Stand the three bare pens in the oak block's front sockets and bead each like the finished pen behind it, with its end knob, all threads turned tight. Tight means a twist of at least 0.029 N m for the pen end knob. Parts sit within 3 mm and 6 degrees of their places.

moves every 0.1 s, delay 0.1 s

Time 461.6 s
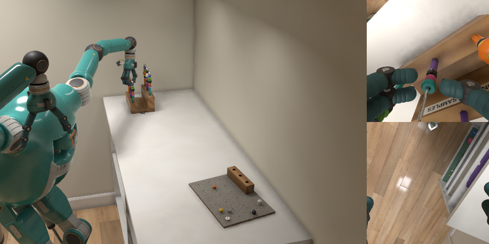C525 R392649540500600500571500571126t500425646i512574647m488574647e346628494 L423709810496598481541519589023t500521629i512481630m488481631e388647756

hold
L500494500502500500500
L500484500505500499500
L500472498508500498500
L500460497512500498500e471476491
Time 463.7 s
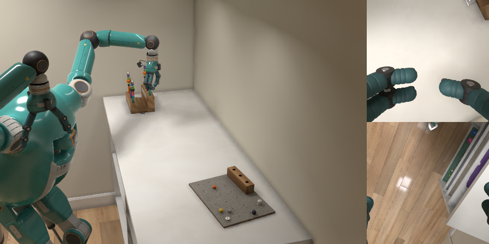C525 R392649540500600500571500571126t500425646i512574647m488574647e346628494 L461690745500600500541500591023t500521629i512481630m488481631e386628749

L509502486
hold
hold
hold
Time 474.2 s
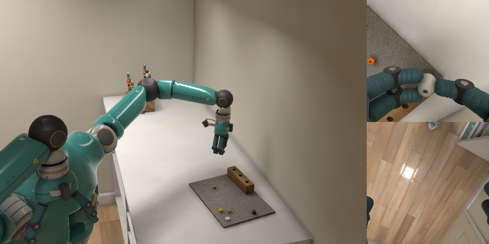C525 R433649428500600500572500570126t500425646i512574647m488574647e387628384 L536713628500600500542501591010t500515629i512487631m488488630e464648636

L478492536
L483495528
L489497519
L494498509
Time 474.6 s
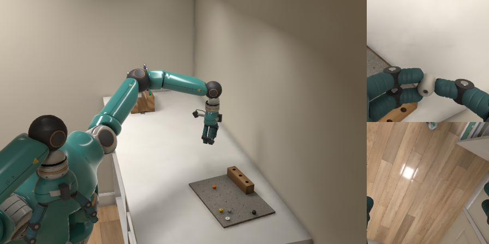C525 R433649428500600500572500570126t500425646i512574647m488574647e387628384 L527710642499600499542501591010t500515629i512487631m488488630e455639637

hold
L500500500
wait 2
B498502500
B496505500
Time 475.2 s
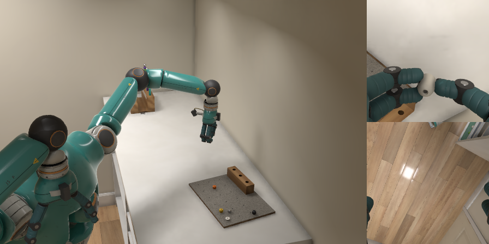C525 R433649428500600500572500570126t500425646i512574647m488574647e387628384 L526710644499600499541501591010t500515629i512487631m488488630e454638637

B493509500
B490513500
B487516501
B484519501
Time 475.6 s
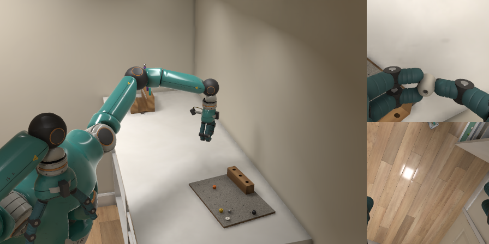C525 R432649432500600500572500570126t500425646i512574647m488574647e385628388 L525710648499600500541501591010t500515629i512487631m488488630e452638641

B482522501
B479525500
B477528500
B475530501
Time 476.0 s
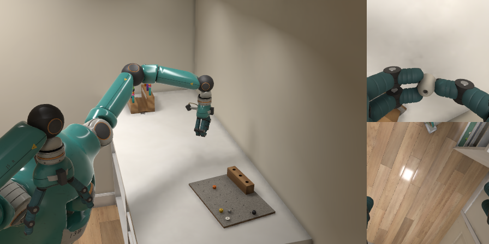C525 R428649444500600500571500570126t500425646i512574647m488574647e381628399 L520710659499600500541501591010t500515629i512487631m488488630e447638653

B474532501
B473534501
B471536501
B470537501
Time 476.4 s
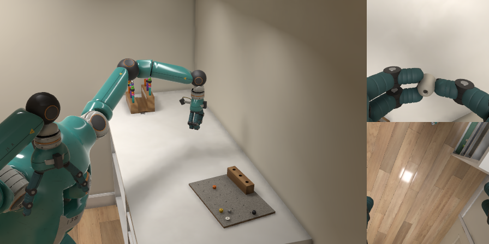C525 R421649461500600500571500570126t500425646i512574647m488574647e375628416 L513709677499600500541501591010t500515629i512487631m488488630e440638670

B469537501
B469538501
B468539501
B468538501
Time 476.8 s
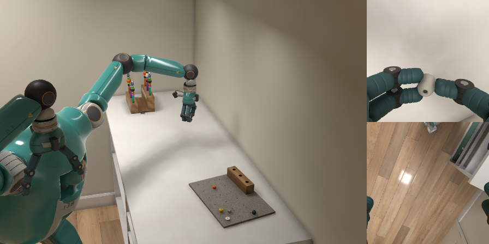C525 R413649481500600500571500570126t500425646i512574647m488574647e367628436 L504710697499600499541501591010t500515629i512487631m488488630e432638690

B469537501
B470537501
B471536501
B472534500
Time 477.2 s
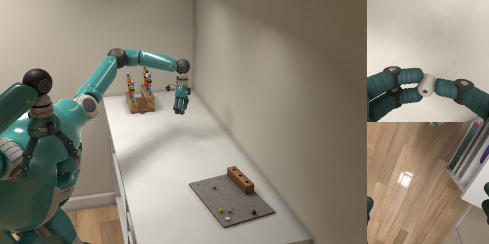C525 R405649501500600500571500571126t500425646i512574647m488574647e360628456 L496710717499600499540501591010t500515629i512487631m488488630e423638710

B474532500
Lt500498500i500504498 B476530501
B477528501
B479526501
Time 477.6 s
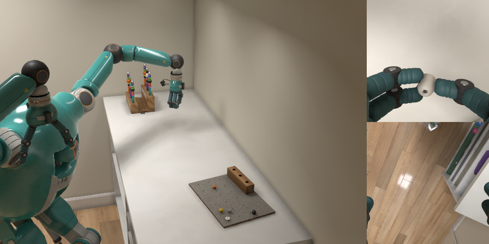C525 R399649519500600500571500571126t500425646i512574647m488574647e353628473 L489710735499600499540501592010t500515629i512487631m488488630e416638727

B482523501
B485519500
B487515500
B489512500
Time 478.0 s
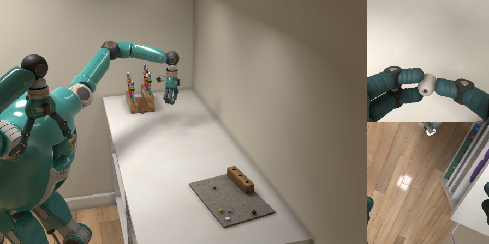C525 R394649531500600500571500571126t500425646i512574647m488574647e348628485 L484710748499600499540501592010t500515630i512488631m488488630e411638739

B492509500
B496506500
hold
hold
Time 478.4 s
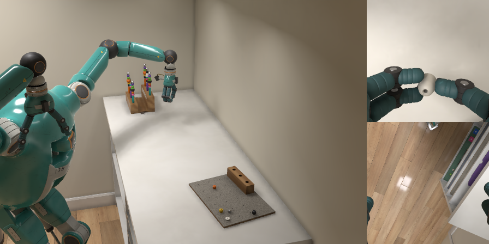C525 R391649536500600500571500571126t500425646i512574647m488574647e346628490 L481710753499600499540501592010t500515630i512488631m488488630e409638745

hold
hold
hold
hold
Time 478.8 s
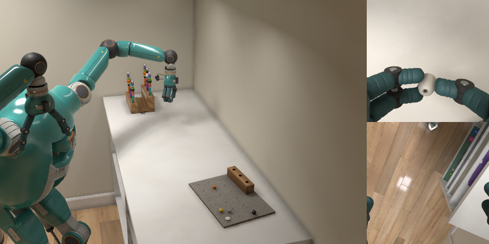C525 R392649536500600500571500571126t500425646i512574647m488574647e346628490 L482710752499600499540501592010t500515630i512488631m488488630e409638744

hold
hold
hold
L492495505
L483489510
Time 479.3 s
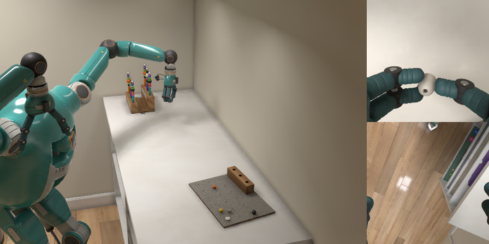C525 R392649536500600500571500571126t500425646i512574647m488574647e346628490 L482710752499600499540501592010t500515630i512488631m488488630e409638745

L474483516
L468479520
L464476523t500497498i500502499
L461475524499501501500
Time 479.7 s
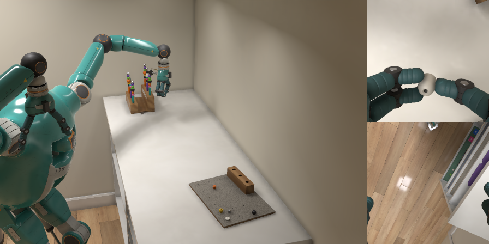C525 R392649536500600500571500571126t500425646i512574647m488574647e346628490 L471703759499600499540501592010t500515630i512488631m488488630e400630743

L460474524e470486496
L461475525
L461479528
L461483531
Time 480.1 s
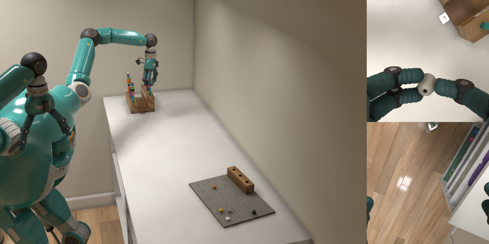C525 R392649536500600500571500571126t500425646i512574647m488574647e346628490 L454692769499600499541502591010t500515630i512488631m488488630e387623741

L464491535499500501500
L467499538
L471507541
L473512543e501515511
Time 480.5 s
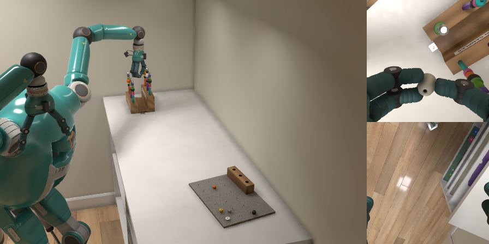C525 R392649536500600500571500571126t500425646i512574647m488574647e346628490 L438688784498600497540503591010t500515630i512488631m488488630e380622740

L476513540e505518512
L480512534
L485509525500500501500
L490505517
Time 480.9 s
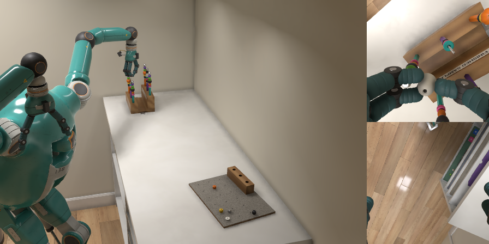C525 R392649536500600500571500571126t500425646i512574647m488574647e346628490 L427693801498600497541504591010t500515630i512488631m488488630e382629745

L495503509
L498501503
L500500500501500500500
L500500500
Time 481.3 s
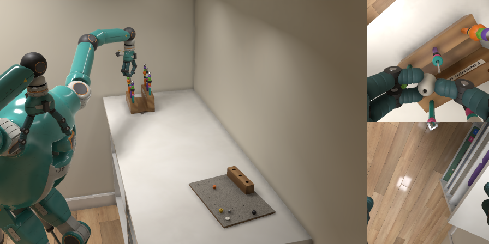C525 R392649536500600500571500571126t500425646i512574647m488574647e346628490 L424695806497600497541504591010t500515630i512488631m488488630e384632746

hold
L500500501
L500501505497500501500
L501502508495500502500
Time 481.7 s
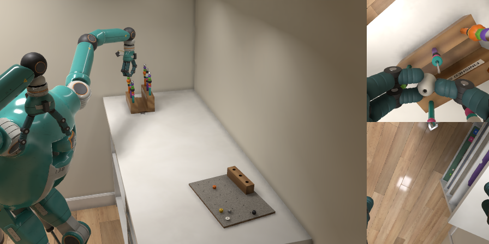C525 R392649536500600500571500571126t500425646i512574647m488574647e346628490 L424695806497600497541504591010t500515630i512488631m488488630e384631746

L502503509494500503500
L502503507496500502500
L502504503498501501500
L500505501
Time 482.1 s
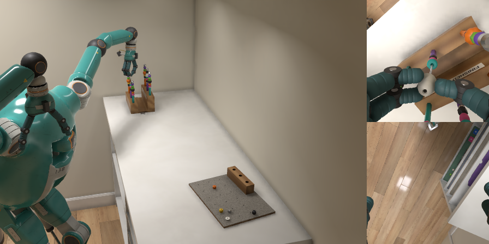C525 R392649536500600500571500571126t500425646i512574647m488574647e346628490 L424696810494599490540512591010t500515630i512488631m488488630e394639749

L500506500
L500507500
L500507500
L500506500
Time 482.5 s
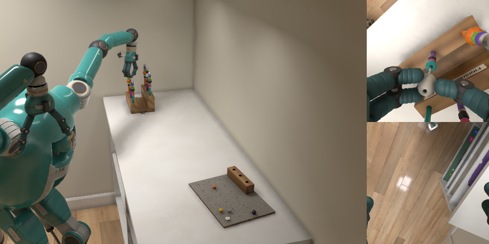C525 R392649536500600500571500571126t500425646i512574647m488574647e346628490 L424698810493599489541512590010t500515630i512488631m488488630e395640749

hold
L500501500
hold
hold
L500509500
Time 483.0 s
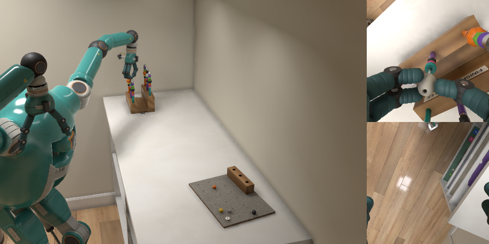C525 R392649536500600500571500571126t500425646i512574647m488574647e346628490 L424700810494599489541512590010t500515630i512488631m488488630e394640749

L500518500
L500520500
L500516500
L500509500
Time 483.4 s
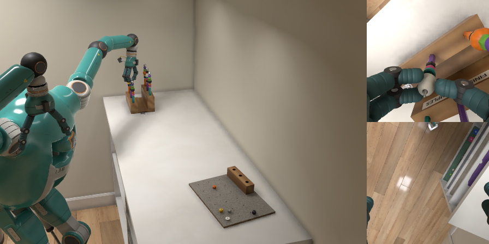C525 R392649536500600500571500571126t500425646i512574647m488574647e346628490 L424706810493599489541512590010t500515630i512488631m488488630e394641750

hold
hold
hold
Lt500499499i500501500m500501500
Lt500501500i500501500m500501500
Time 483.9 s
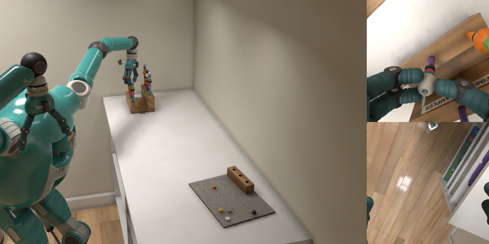C525 R392649536500600500571500571126t500425646i512574647m488574647e346628490 L424708810494599489541512590010t500515630i512488631m488488630e394642750

Lt500502500i500498500m500498500
Lt500503500i500497500m500497500
Lt500504500i500495500m500495500
Lt500504500i500494500m500494500
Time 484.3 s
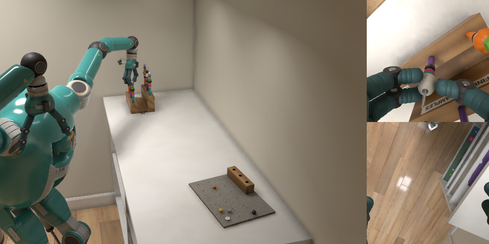C525 R392649536500600500571500571126t500425646i512574647m488574647e346628490 L424708810494599489541512590013t500517630i512486631m488487631e394642750

hold
Lt500501500
hold
hold
hold
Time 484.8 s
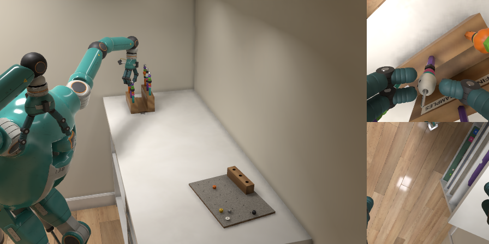C525 R392649536500600500571500571126t500425646i512574647m488574647e346628490 L424708810494599489541512590022t500520630i512481631m488481631e394642750

hold
L500494500501499499500
L499484500503499498500
L499472498505500497500
L502461493507500496500
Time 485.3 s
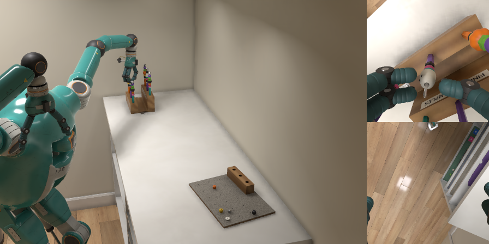C525 R392649536500600500571500571126t500425646i512574647m488574647e346628490 L424703810496600492540509591022t500520630i512481631m488481631e391639749

L508461482507500496500t500498499i500502499m500501499e473471488
L516472467504499498500t500496499i500503499m500503499e476474486
L521482457t500498500i500501500m500501500
L523486454t500498499i500502499m500502499
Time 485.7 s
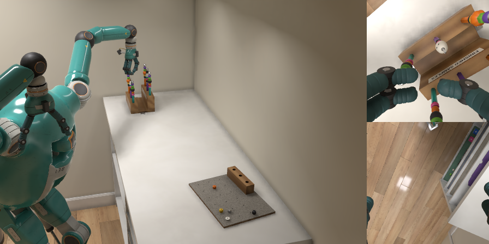C525 R392649536500600500571500571126t500425646i512574647m488574647e346628490 L429689800500600501540499592018t500518629i512482630m488482630e381628744

L523488452499499500500t500498499i500502499
L523491452499498500500e491495496
L523494453t500501501i500500501m500500501e491504502
L524498453499499499500i500499501e498501501
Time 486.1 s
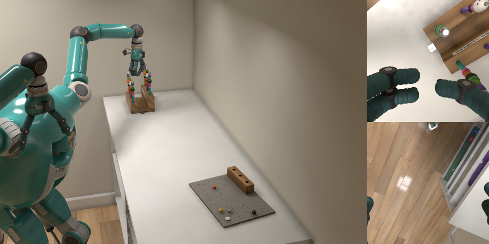C525 R392649536500600500571500571126t500425646i512574647m488574647e346628490 L440684779500600501538499592015t500516628i512484630m488483629e377621739

L525503453499498500500e505497498
L526507453e511497499
L527510453499499500500e514499500
L526511454499498500500e517500500
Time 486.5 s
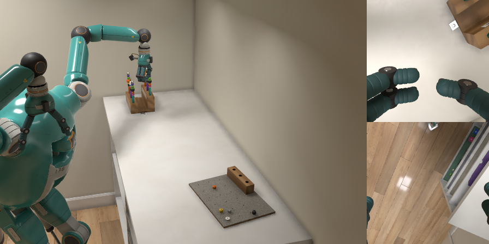C525 R392649536500600500571500571126t500425646i512574647m488574647e346628490 L451686758499600501537500593017t500518629i512483631m488483630e378620739

L526512454e520502501
L525512454500499500500e522504502
L525511456500499499500
L523510460499499499500
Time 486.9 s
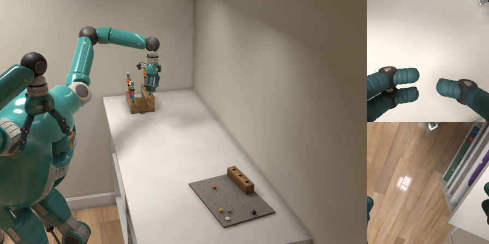C525 R392649536500600500571500571126t500425646i512574647m488574647e346628490 L462691738499600501535499594017t500518629i512483631m488483630e387621739

L518508466499499500500
L513506476
L508503486
hold
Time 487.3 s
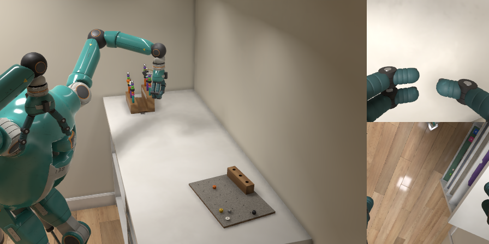C525 R392649536500600500571500571126t500425646i512574647m488574647e346628490 L469694725499600500534500594017t500518629i512483631m488483630e397624740

hold
L500500500
hold
L500500500500499500500 B501499500
B503496500
